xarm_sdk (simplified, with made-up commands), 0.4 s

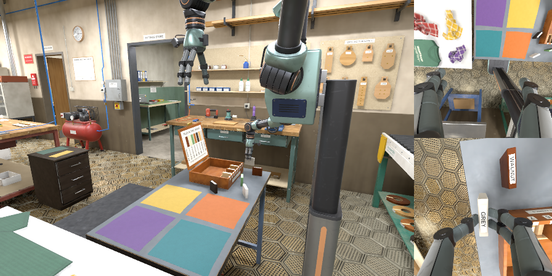R 378 -612 905, 0 0 -100, 3 100 0, 11, tips 0 -13 145, 12 14 146, -12 14 147. L 314 326 1462, 0 0 -100, 0 -100 0, 126, tips 0 75 145, 12 -74 147, -12 -74 147. Base. Camera -45 986 1458, 42 -87 -24, -90 -44 0
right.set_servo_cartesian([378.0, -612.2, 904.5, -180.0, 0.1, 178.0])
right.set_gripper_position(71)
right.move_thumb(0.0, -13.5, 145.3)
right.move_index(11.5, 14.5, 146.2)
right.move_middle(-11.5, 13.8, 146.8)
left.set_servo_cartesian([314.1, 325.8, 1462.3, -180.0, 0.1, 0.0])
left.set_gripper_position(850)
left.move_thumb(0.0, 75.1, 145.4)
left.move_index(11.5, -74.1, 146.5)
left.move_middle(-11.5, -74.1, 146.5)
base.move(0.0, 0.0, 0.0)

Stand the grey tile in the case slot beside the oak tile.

right.set_servo_cartesian([399.8, -591.1, 944.6, -180.1, -0.2, 179.2])
right.set_gripper_position(0)
right.move_thumb(0.0, 2.6, 137.8)
right.move_index(11.5, 3.3, 141.6)
right.move_middle(-11.5, -0.1, 141.0)
left.set_servo_cartesian([314.6, 325.8, 1462.2, -180.0, 0.1, 0.0])
base.move(-0.1, 0.0, 0.0)
